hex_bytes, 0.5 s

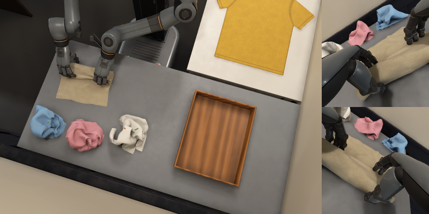R -438 1142 439, 14 98 -12, -21 -9 -97, 63, tips 17 7 124, 27 86 125, 6 87 125, -16 88 121. L -303 1143 401, -19 98 -5, 27 10 96, 50, tips 17 -14 124, 27 -80 125, 6 -80 125, -15 -74 121. Base. Camera 1165, 0 98 20, 100 0 0

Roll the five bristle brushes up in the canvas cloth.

8058017CC89F8248189687FF8948007EE74580180078E8028117587FA8107F47D67538017E3AB08017BA8017FF82A80180081880080580E801800800800
